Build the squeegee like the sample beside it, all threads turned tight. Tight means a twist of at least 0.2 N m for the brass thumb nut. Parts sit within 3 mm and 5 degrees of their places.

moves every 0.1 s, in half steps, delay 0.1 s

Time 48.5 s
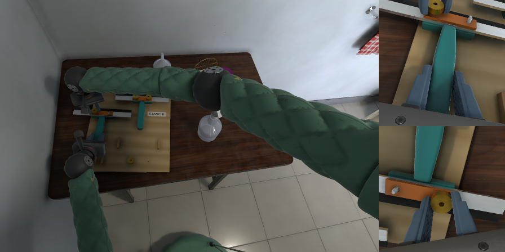C562 R421719372500600500403500477025e533617332 L429723346500557582600500500028e478681184

R503496496500610502500
R502496498500610502500
R502496498500612502500
R502496498500610500500
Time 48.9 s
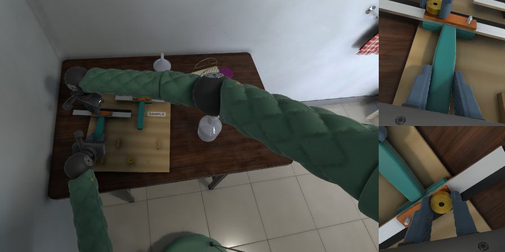C562 R421719372500600500417501556025e533620330 L429723346500557582600500500028e478681185

R502496498502612500500e479514475
R500496498502616502500
R502496498502616502500
R502496498500616500500
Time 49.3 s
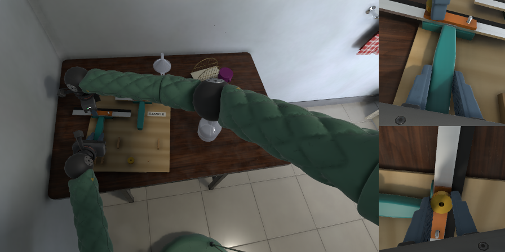C562 R421719372500600500487500599025e534623328 L428723347499557582600500501028e478681185

R502496498500616500500
R502496500502616500500
R502496500502616500500e478512473
R502496500502616500500
